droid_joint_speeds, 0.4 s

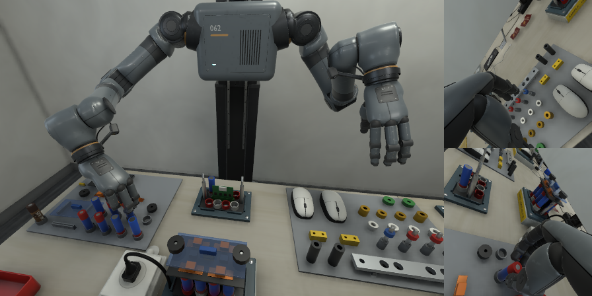R joints 17 53 -23 101 76 -64 -36, 554 -254 812, 0 -1 -100, 50 87 0, 21, tips 17 28 124, 25 66 125, 6 65 125, -13 40 66. L joints -3 38 2 139 25 -103 10, 438 346 946, -13 27 -96, -98 11 16, 96, tips 17 13 122, 29 -106 123, 6 -107 125, -18 -107 121. Torso joints 639. Base. Camera 885 37 1190, -85 -10 -52, -11 99 -2

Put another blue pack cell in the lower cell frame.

[0.00, 0.00, 0.00, 0.00, 0.00, 0.00, 0.00, 0.91, 0.000, 0.017, 0.000, -0.003, -0.019, 0.000, 0.000, -0.018, 0.000, 0.000, 0.000, 0.000, 0.00, 0.00, 0.00, 0.00, 0.00, 0.00, 0.00, 0.00, 0.000, 0.000, 0.000, 0.000, 0.000, 0.000, 0.000, 0.000, 0.000, 0.000, 0.000, 0.000, 0.000, 0.000, 0.000, 0.000]
